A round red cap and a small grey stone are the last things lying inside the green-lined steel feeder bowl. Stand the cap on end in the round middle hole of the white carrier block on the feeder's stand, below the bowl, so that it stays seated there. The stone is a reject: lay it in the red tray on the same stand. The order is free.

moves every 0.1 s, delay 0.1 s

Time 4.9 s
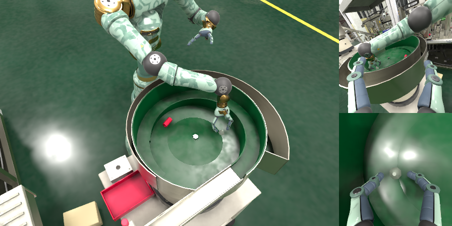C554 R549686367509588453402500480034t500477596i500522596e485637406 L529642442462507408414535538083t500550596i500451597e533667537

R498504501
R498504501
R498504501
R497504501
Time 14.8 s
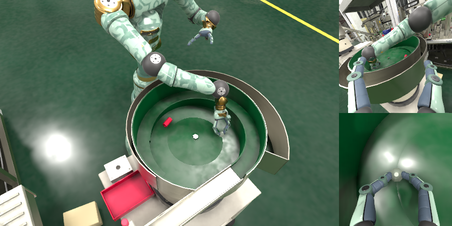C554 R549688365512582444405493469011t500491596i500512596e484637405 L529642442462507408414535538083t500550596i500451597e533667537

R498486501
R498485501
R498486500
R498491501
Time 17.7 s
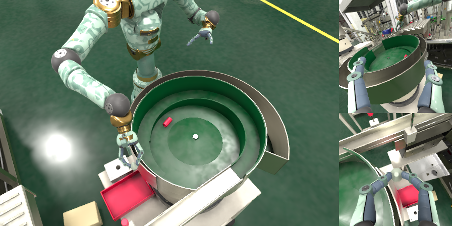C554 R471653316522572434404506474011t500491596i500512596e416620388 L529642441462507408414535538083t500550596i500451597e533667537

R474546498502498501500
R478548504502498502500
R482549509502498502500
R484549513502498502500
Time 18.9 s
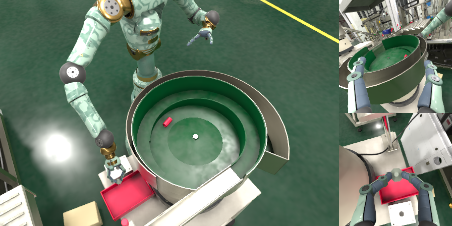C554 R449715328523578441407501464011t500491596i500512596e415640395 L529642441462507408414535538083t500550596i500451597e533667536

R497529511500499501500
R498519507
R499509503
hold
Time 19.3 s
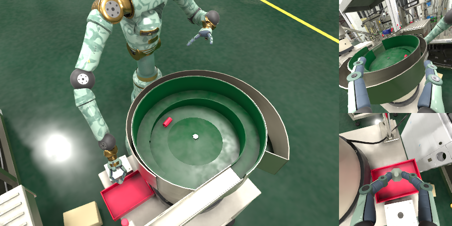C554 R448728333523578442407500463011t500491596i500512596e419649398 L529642441462507408414535538083t500550596i500451597e533667536

hold
hold
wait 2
R502498502
hold
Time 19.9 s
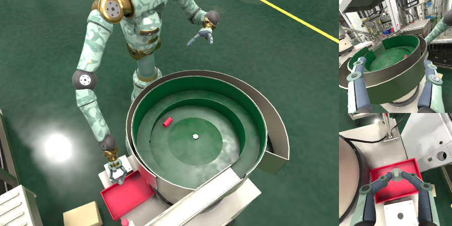C554 R448729333523578442407500463011t500491596i500512596e420650398 L529642441462507408414535538083t500550596i500451597e533667536

hold
Rt500512494i500480490
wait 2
R500502502 L500502501
R500507502e501508499 L500507501e504504502
R500513501e499515500 L500514502e507510503
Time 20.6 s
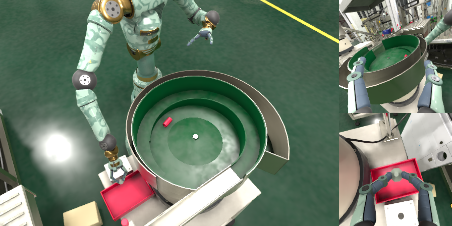C554 R448730333523578442407500463011t500491596i500512596e420650398 L529642441462507408414535538083t500550596i500451597e532667536

R500518501e498522501 L500519502e507515503
R499523501e502526502 L499523501e504517503
R500526501e506527502 L499526501e502518503
R500523501e503525501 L500524502e502519502
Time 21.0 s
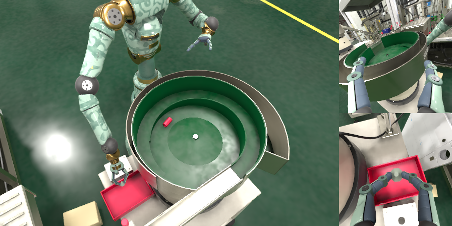C554 R448738333523578442407500463011t500491596i500512596e420659399 L529651441462507408414535538083t500550596i500451597e535672538

R500520502501500500500e499523501 L500521502e503519501
R499520502e498522501 L500520501e503519501
R500520501e500523500 L499520501e503519500
R500520501e500523500 L500521501e503519501
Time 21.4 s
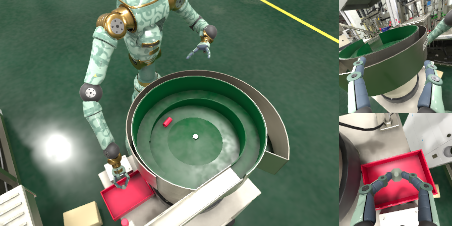C554 R448748333523579443407500463011t500491596i500512596e421669399 L529661441462507408414535538083t500550596i500451597e535680539

R500519501e498522501 L500520502e504518501
R500519501e498522501 L500520502e504519500
R500521501e500523501 L500521501e503520500
R499521501e500523501 L500521501e503519500
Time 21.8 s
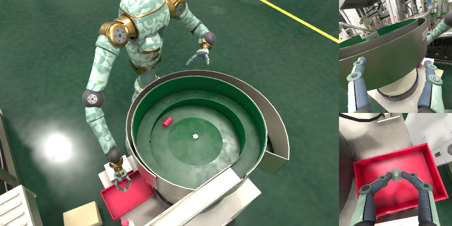C554 R448757333523579443407500463011t500491596i500512596e420679400 L529670441462507408414535538083t500550596i500451597e537688540

R499519501e498522501 L500519501e503519500
R500518501e497521501 L499519502e504518500
R501520501e499523501 L499521501e504519501
R500521501e499524501 L499521501e504519501
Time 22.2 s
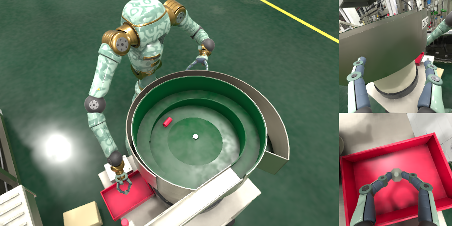C554 R448766333523579443407500463011t500491596i500512596e419688400 L529678441462507408414535538083t500550596i500451597e538696540

R500518501e496522501 L500518501e505518500
R500512501499500500500e493519501 L500513502e507516500
R500506501e495512502 L500507502e506508500
Re499505501 Le504501500
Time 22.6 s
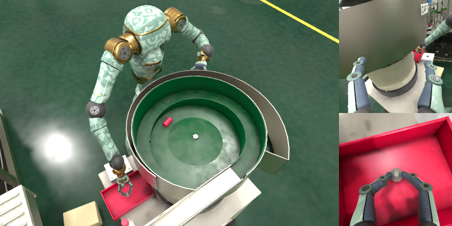C554 R448774333523579443407500463011t500491596i500512596e417698401 L529686441462507408414535538083t500550596i500451597e540704541

L499500501
hold
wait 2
R500500501
R500502501
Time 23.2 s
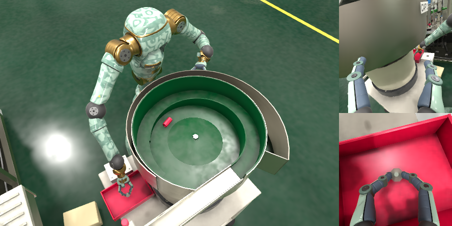C554 R448774333523578442407500463011t500491596i500512596e417699401 L529687441462507408414535538083t500550596i500451597e541704541

R500503501
R500504501
R500504501
R500504501
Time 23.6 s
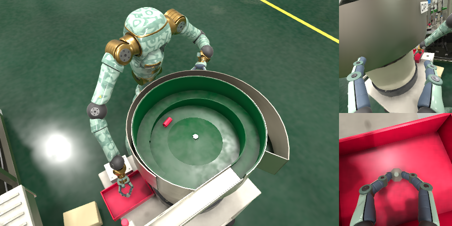C554 R448776333523578442407500463011t500491596i500512596e418699401 L529687441462507408414535538083t500550596i500451597e541704541

R499504501
R500504501
R500505502
R500499501
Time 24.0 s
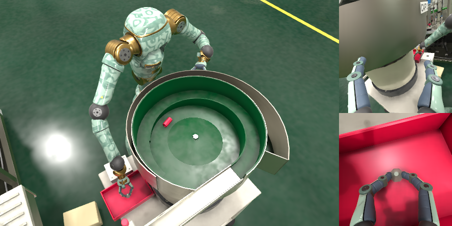C554 R448777333523578442407500463011t500490596i500513596e420700400 L529687441462507408414535538083t500550596i500451597e541704541

hold
hold
R500499502
hold
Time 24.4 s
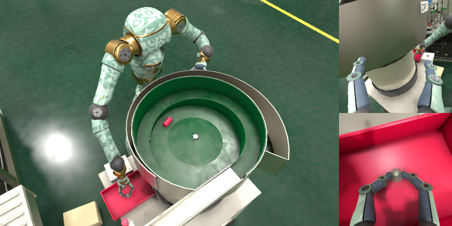C554 R448777333523578442407500463011t500490596i500512596e420700400 L529687441462507408414535538083t500550596i500451597e541704541

hold
Rt500509496i500484493
Rt500503499i500494498
Rt500499500i500501500
Rt500497500i500503500
Rt500495500i500505500
Rt500491500i500508500
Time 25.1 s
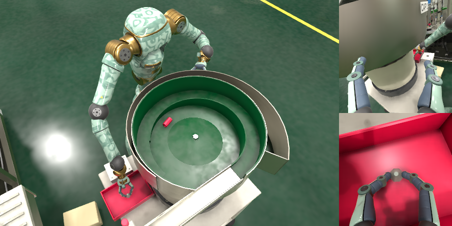C554 R448777333523578442407500463015t500488596i500514596e420700401 L529687441462507408414535538083t500550596i500451597e541704541

Ri500505500
R500499502
R500498502
R500491502
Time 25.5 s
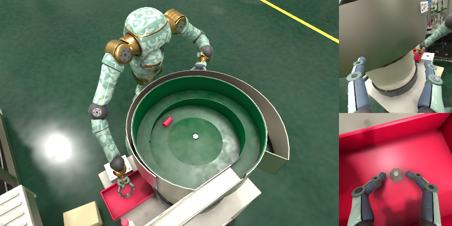C554 R448777333523578442407500463029t500480596i500520596e420700401 L529687441462507408414535538083t500550596i500451597e541704541

R499481501501501500500
R498468502503503500500
R498458504505505501500
R497451506507506501500
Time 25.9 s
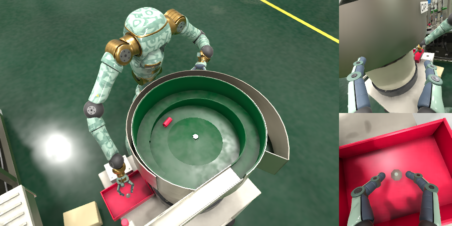C554 R448770334522580444406501465030t500479596i500520596e413696401 L529687441462507408414535538083t500550596i500451597e541704541

R497447507509508500500
R497446509510509500500
R496446510510509501500
R496446510510509500500
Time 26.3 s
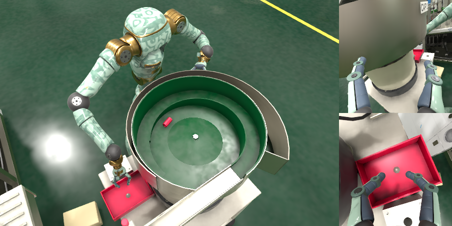C554 R446749336515586452403503475030t500479596i500520596e403679398 L529687441462507408414535538083t500550596i500451597e541704541

R496445510510510500500
R496445511509510500500
R496446511509510500500
R496446511508510500500
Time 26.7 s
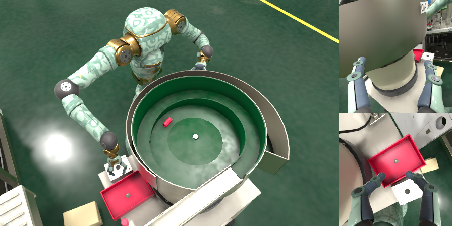C554 R444726340509592463401505490030t500479596i500520596e399660397 L529687441462507408414535538083t500550596i500451597e541704541

R497447512508510500500
R498446512507510500500
R498446512507510500500e497480508
R499447513507511500500e498486506
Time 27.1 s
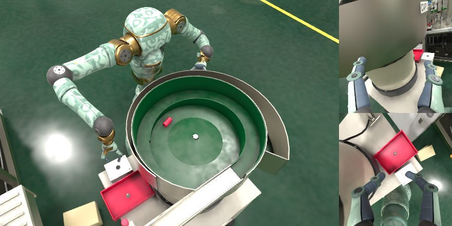C554 R443703345504596473400505506030t500479596i500520596e398645400 L529687441462507408414535538083t500550596i500451597e541704541

R500447513507511500500
R502447513506510500500
R504447513506510500500
R508448514507510499500
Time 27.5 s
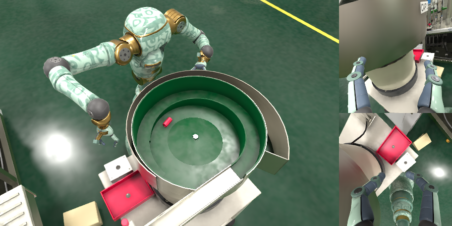C554 R443681350500598482402504522030t500479596i500520596e398639402 L529687441462507408414535538083t500550596i500451597e541704541

R512449515507510498500
R519452515507509498500
R526455515507508497500
R535463515507507496500
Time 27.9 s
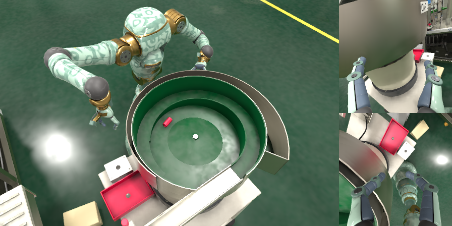C554 R448660356500600492407503536030t500479596i500520596e403628403 L529687441462507408414535538083t500550596i500451597e541704541

R541471514507506495500
R546482514508505494500
R549493514509504493500
R549506514509504493500
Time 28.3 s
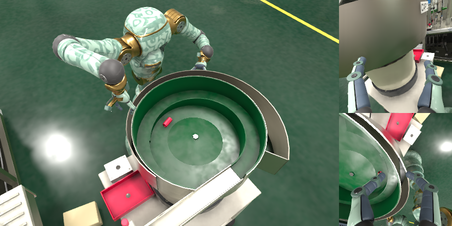C554 R466647362507600503411505545030t500479596i500520596e416616402 L529687441462507408414535538083t500550596i500451597e541704541

R546517514509504494500
R539529515511504495500
R532537516512504495500
R524543515511505496500
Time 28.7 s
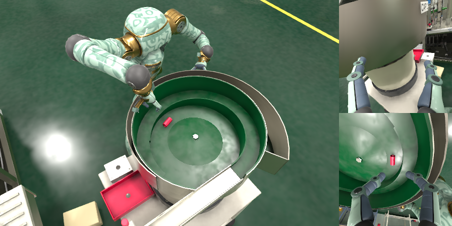C554 R485654368516597517414505550030t500479596i500520596e428615398 L529687441462507408414535538083t500550596i500451597e541704541

R518546514511505497500 L499499501
R512544512510504498500
R508540509508504499500
R504530506505503499500
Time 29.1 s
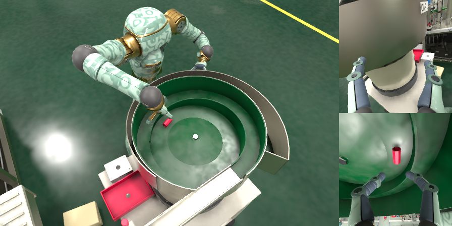C554 R494673374522593531417500556030t500479596i500520596e432621393 L529687441462507408414535538083t500550596i500451597e541704541

R501520503503502499500
R499510502
hold
hold
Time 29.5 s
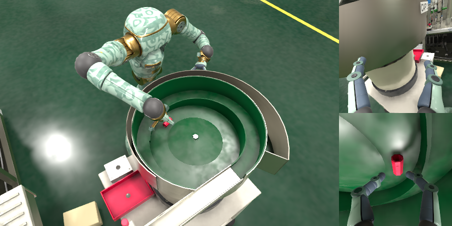C554 R496683375524590536419498559030t500479596i500520596e433625390 L529687441462507408414535538083t500550596i500451597e541704541

hold
R497503500499499500500
R494508500
R494510500
R497509501
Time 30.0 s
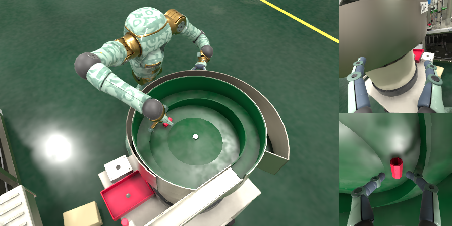C554 R495684375523591535419498558030t500479596i500520596e432626390 L529687441462507408414535538083t500550596i500451597e541704541

R499508501
R499507501
R499504501
hold
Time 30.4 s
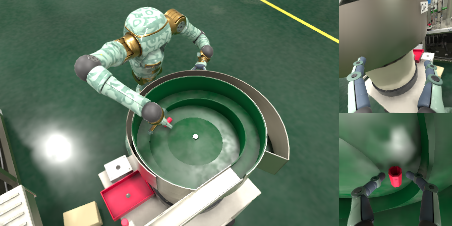C554 R494688375523591535419498558030t500479596i500520596e432627389 L529687441462507408414535538083t500550596i500451597e541704541

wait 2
Rt500504500i500496500
hold
Rt500504500i500496500
Rt500504500i500496500
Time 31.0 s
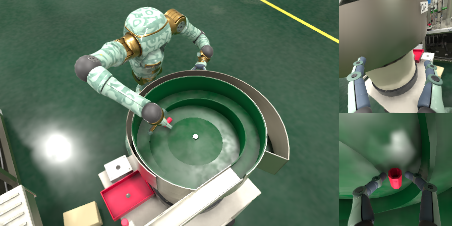C554 R494689375523591535419498558025t500482596i500518596e432627389 L529687441462507408414535538083t500550596i500451597e541704541

Rt500504500i500496500
Rt500504500i500496500
Rt500504500i500496500
Rt500503499i500494498
